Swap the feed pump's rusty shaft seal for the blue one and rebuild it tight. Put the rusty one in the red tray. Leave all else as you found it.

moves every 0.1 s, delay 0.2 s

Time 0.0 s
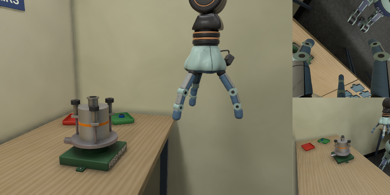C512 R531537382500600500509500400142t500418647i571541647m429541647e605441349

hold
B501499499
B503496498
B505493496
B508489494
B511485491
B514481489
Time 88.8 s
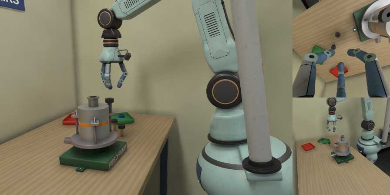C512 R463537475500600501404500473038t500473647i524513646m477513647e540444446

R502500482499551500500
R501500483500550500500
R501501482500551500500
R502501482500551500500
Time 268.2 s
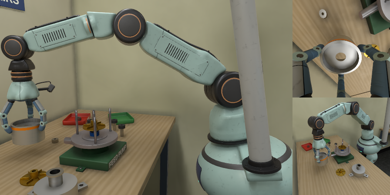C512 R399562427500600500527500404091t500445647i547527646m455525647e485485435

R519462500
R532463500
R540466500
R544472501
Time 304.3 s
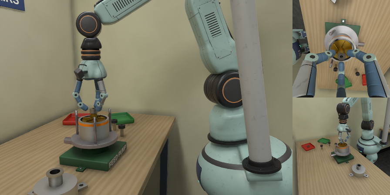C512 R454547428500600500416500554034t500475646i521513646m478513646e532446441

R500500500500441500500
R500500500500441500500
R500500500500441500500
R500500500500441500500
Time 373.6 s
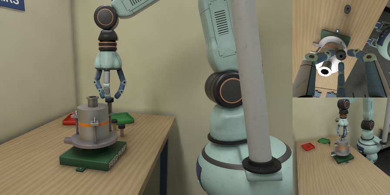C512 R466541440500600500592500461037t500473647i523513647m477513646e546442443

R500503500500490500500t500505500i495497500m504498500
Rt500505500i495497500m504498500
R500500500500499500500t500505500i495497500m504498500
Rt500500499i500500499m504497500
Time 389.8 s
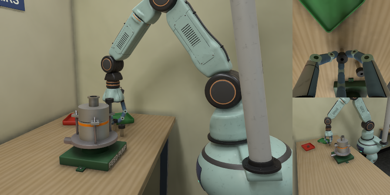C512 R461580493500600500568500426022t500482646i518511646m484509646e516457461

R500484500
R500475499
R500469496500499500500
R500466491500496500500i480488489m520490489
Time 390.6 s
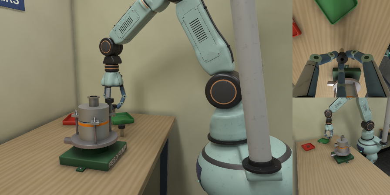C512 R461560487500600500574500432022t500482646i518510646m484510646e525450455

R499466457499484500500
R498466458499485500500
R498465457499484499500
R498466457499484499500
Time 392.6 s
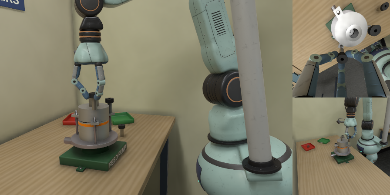C512 R458535413500600500598500519022t500482646i518510646m484510646e537444439

R500502500
hold
hold
hold
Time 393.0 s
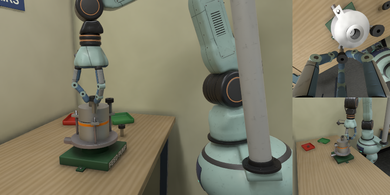C512 R458537412500600500598500518022t500482646i518510646m484510646e536444439

R500500500
R499501500
R499504500
R499506500
R500508500
R500509500
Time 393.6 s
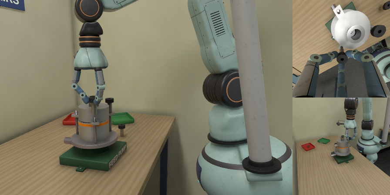C512 R458538412500600500598500518022t500482646i518510646m484510646e536444439

R500509500
R500509500
R500507500
R500504500
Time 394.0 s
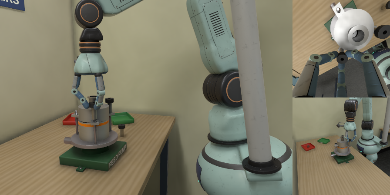C512 R458542412500600500598500519022t500482646i518510646m484510646e534445439

hold
hold
R500502501500514500500
R500502501500530500500
R500502501500544500500
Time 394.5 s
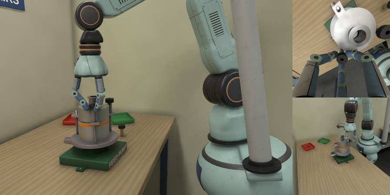C512 R458543412500600500598500518022t500482646i518510646m484510646e534445438

R500502500501555500500
R500502500501560500500t501515493i479490489m521490488
R500502500500560500500
R500502500500560500500
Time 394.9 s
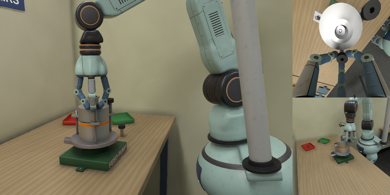C512 R458543412500600500591500459022t500482646i518510646m484510646e534445439

R500502499500559500500
R500502499501560500500
R500502499500561500500
R500502498500560500500
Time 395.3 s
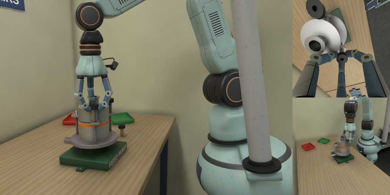C512 R458543413500600500525500403022t500482646i518510646m485510646e534445439

R499502498500559500500t501515493m519490489
R499502498500560500500
R499502498500560500500
R498502498500560500500
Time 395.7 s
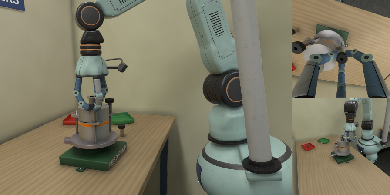C512 R458543413500600500440500420022t500481647i518509646m485509646e534445439

R498502498500560500500
R498502498501559501500
R498502499501560501500
R498501499500560501500
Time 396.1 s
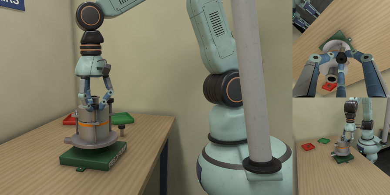C512 R459543413500600500400500497022t500481647i517509646m484508646e534445439

R498501499500560500500
R497502499500559500500
R497502500500560501500t501516492i480491489m521492489
R498501500500561501500
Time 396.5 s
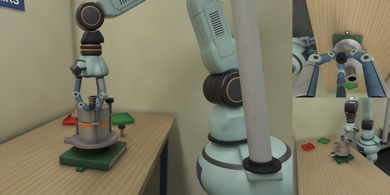C512 R459543412500600500435500576022t500481647i517509646m484509646e534445438

R498501500501559500500
R498501501501559500500
R498501501500559501500t501512495i485492493m517493492
R499501501500553501500t500504499i495497498m506497498
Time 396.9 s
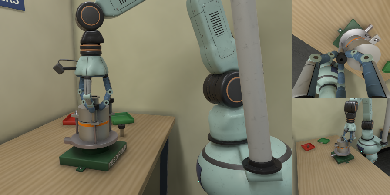C512 R458543412500600500518500598022t500482646i517510646m483509646e534445438

R499501501500543500500t500499500i501500500m499500500
R499502500500526500500t500497500i502502500m497501500
R499501500t500495500i504503500m496502500
R500493501500487500500t500493500i506504500m495503500
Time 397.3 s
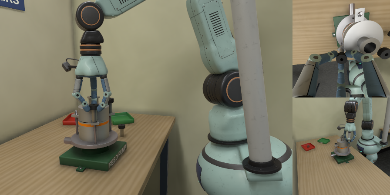C512 R458543412500600500582500558024t500481647i518510646m482510647e534445439

R501487501500467500500t500495500i507504501
R501489501500453500500i509503501
R500496500500444500500
R500500500500441499500i500499500
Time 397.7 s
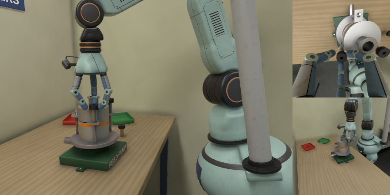C512 R458541412500600500572500569035t500474647i521513646m477513647e535445439

R500500500500442499500
R500500500499441500500i497499500
R500500500499440500500i498499500
R500500500500442500500
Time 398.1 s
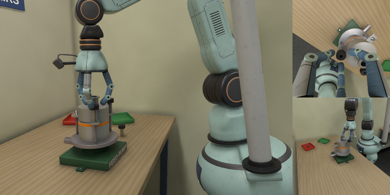C512 R458540413500600501495499600039t500473647i525514646m476513647e535445439

R500500500500442500500
R500500500500440499500
R500500500500441499500
R500500500499441500500
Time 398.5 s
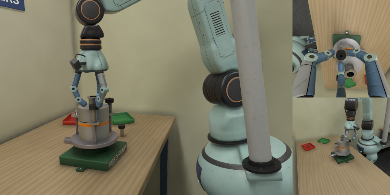C512 R458540413500600500419500558038t500473647i523513646m476513647e535445439

R500500500499442500500
R500500500500441500500
R500500500500441500500
R500500500500441500500
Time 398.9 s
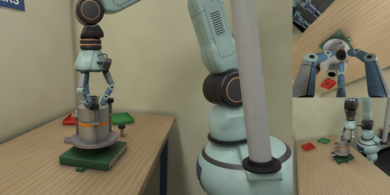C512 R458540413500600500404500473038t500473647i523513646m476513647e535445439

R500500500500442500500
R500500500500441500500
R500500500500441500500
R500500500500440500500
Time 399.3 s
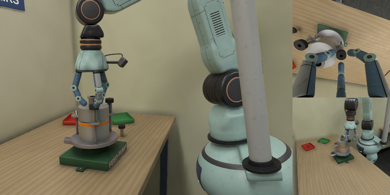C512 R458540413500600500461500408038t500473647i523513646m476513647e535445439

R500500500500442500500
R500500500500441500500
R500500500500441500500
R500500500500441500500
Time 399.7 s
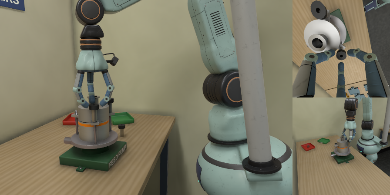C512 R458540413500600500547500412038t500473647i523513646m476513647e535445439

R500501500500443500500
R500503500500453500500
R500506500500462500500t500505500i496498500m505497500
R500505500500477500500
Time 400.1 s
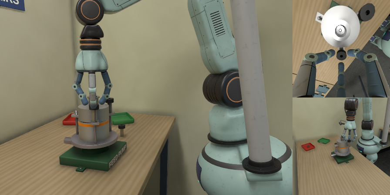C512 R458540413500600500598500480038t500473647i523513646m476513647e535445439

R500503500500490500500t500505500i496498500m505497500
R500501500500497500500t500505500i496498500m505497500
Rt500505500i496498500m503499500
Rt500505500i500500501m501500499
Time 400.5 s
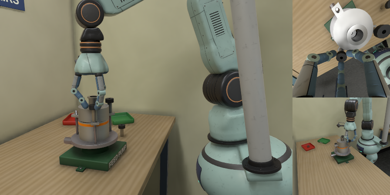C512 R458542413500600500598500518029t500478647i520511646m480511647e535445439

Rt500505498i493496497m509495496
R500500500500502500500t500509495i487492493m515491492
R500500500500514500500t500511494i485491491m517490491
R500500500500529500500i486492493m515491492
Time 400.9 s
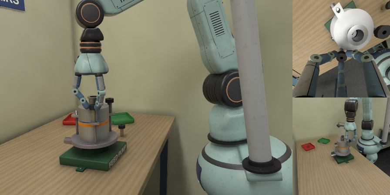C512 R458542412500600500598500518024t500481647i518511647m482511647e535445439

R500500500500544500500
R500500500500554500500i485492493m515490492
R500500500500559500500t500513494i483491491m517489491
R500500500500558500500t500514493i481490490m519488489
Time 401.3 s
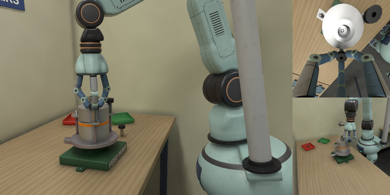C512 R458542412500600500595500467023t500482646i518510646m483510646e535445439

R500500500501559500500t500515492i480489489m519487488
R500500500501560500500
R500500500500558500500
R500499500500559500500
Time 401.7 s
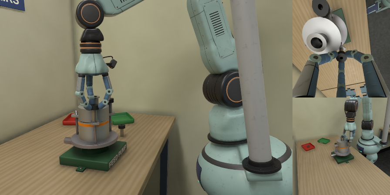C512 R458542413500600500534500406022t500482646i517510646m484510646e534445439

R500499500500559500500
R500500500500560500500
R500500500500558500500
R500499500501558500500
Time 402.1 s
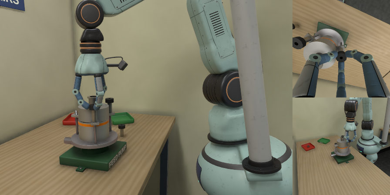C512 R458542413500600500448500415022t500481646i517510646m483510646e534445439

R500499500501559500500
R500500500500560500500
R500499500500559501500
R500499500500559500500
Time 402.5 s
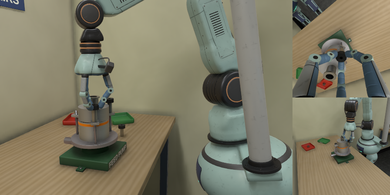C512 R458542413500600500401500487022t500481646i517510646m483510646e534445439

R500500500500559500500
R500500500501558500500i481490489m518487489
R500499500501558500500
R500499500500559500500
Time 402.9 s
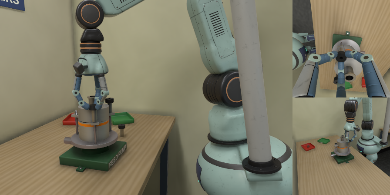C512 R458542413500600500427500569022t500481646i517510646m483509646e534445439

R500500500500558501500
R500500500501559500500
R500499500500559500500
R500499500500558500500t500512494i486492492m515491492
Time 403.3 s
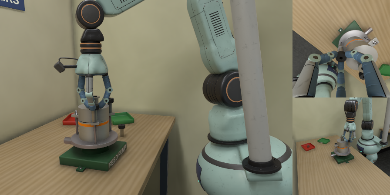C512 R458542413500600500508500600022t500481646i516510646m483509646e535445439

R500499500501551500500t500504499i495497498m505497498
R499500500501542500500t500499500i501500500m499500500
R500500500500526500500t500497500i502502500m497501500
R500499500500508500500t500495500i504502500m496502500
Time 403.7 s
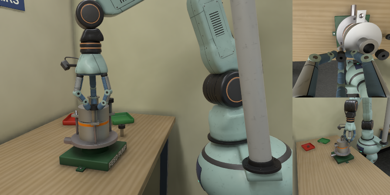C512 R458542413500600500578500562024t500480646i517510646m482510647e534445439

R500496500500486500500t500494500i505503500m495503500
R500493500500467500500i504502500m497502500
R500495500500452500500
R500499500500444500500
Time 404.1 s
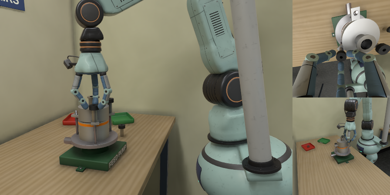C512 R458541413500600500577500563034t500474646i520513646m477512647e535445439

R500500500499441500500
R500500500499441500500
R500500500500442500500
R500500500500441500500
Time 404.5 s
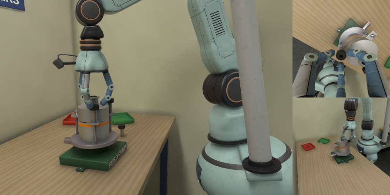C512 R458540413500600500505500600037t500473646i523514646m477513647e535445439

R500500500500442500500
R500500500500440499500
R500500500500440499500
R500500500499441500500
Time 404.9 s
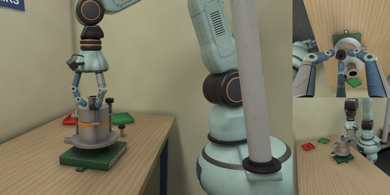C512 R458540413500600500426500567037t500473646i523514646m477513647e535445439

R500500500499441500500
R500500500500441500500
R500500500500440500500
R500500500500442500500
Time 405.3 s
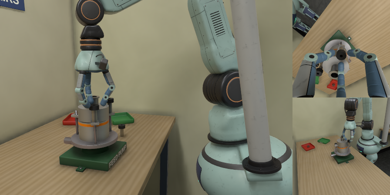C512 R458540413500600500401500484037t500473646i523514646m477513647e535445439

R500500500500441500500
R500500500500441499500
R500500500500440499500
R500500500500441500500
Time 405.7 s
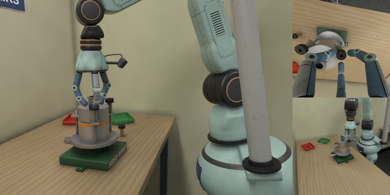C512 R458540413500600500450500413037t500473646i523514646m477513647e535445439

R500500500500440500500
R500500500499440500500
R500501500499441500500
R500500500500441500500
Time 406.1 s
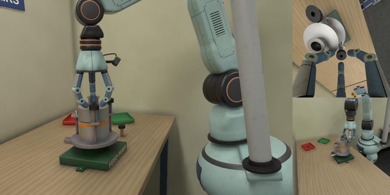C512 R458540413500600500537500407037t500473646i523514646m477513647e535445439

R500500500500441500500
R500501500500442500500
R500503500500452500500
R500505500500463500500t500505500i497498500m505498500
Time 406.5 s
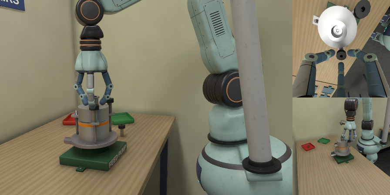C512 R458540413500600500596500470037t500473646i523514646m477513647e535445439

R500505500500477500500
R500503500500490500500t500505500i497498500m505498500
Rt500505500i497498500m505497500
Rt500505500i497498501m505497500
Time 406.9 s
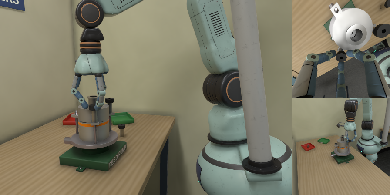C512 R458542413500600500598500517030t500477646i521512646m481511647e534445439

Rt500499500i497498501m500500499
Ri496498500m500500499
R500500500500502500500t500506498i496497498m507496497
R500500500500514500500t500512496i489493494m515491494
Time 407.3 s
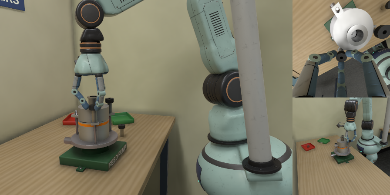C512 R458542413500600500598500518026t500478647i518510647m482511647e534445439

R500500500500529500500t500514495i485492492m518490492
R500500500500543500500i485493492
R500500500500554500500m515490491
R500500500500558500500t500514494i482492491m517488490
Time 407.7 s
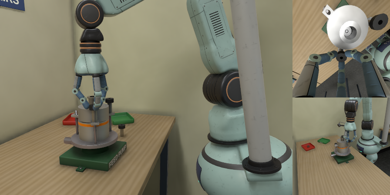C512 R458542412500600500599500488023t500481647i518509647m484510647e534445439

R500500500501559500500t500515492i480492489m519487488
R500500500501559500500t500517492i478491488m521486487
R500500500500560500500
R500500500500560500500
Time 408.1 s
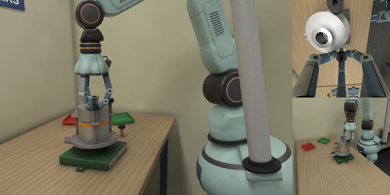C512 R458542413500600500555500416022t500481646i517509646m484510647e534445439

R500500499501559500500
R500500499501558500500
R500500499500559500500
R500500500500559500500
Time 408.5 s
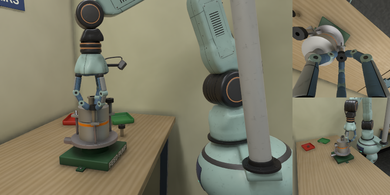C512 R458542413500600500469500405022t500481647i517509646m484510647e534445439

R499500500500559500500
R499500499500559500500
R499500500501559501500i479493488m521486487
R499500500501558501500
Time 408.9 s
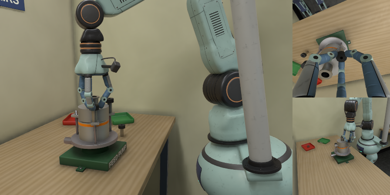C512 R459542413500600500406500465022t500481647i517509646m484510647e534445439

R499500500500559500500
R499500500500559500500
R499500500500560500500
R499500500500559501500
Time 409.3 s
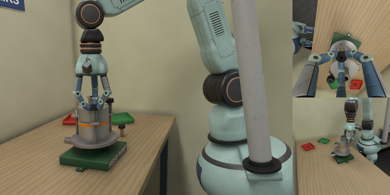C512 R458542412500600500414500551022t500481647i517509646m484510647e534445439

R500500501500559501500
R500500500501559500500
R499500500501559500500
R500500501500558500500
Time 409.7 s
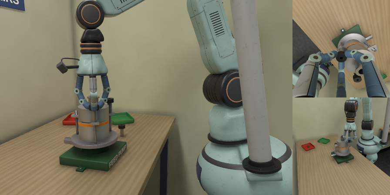C512 R458542412500600500486500599022t500481647i517509646m484510647e534445439

R500500501500557501500t500513494i484494492m517489490
R500500500501552500500t500504498i494498498m506496497
R500500500501543500500t500499500i501500500m499500500
R500500500500526500500t500497500i502501500m497501500
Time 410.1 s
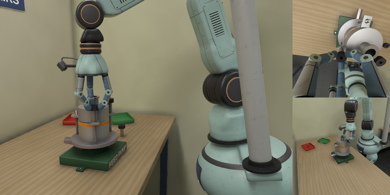C512 R458542412500600500567500575022t500481647i517509646m483510647e534445439

Rt500495500i504502500m496502500
R500496500500486500500t500493500i506504500m494503500
R500493500500466500500t500495500i505504500
R500495500500453500500t500498500m498501500
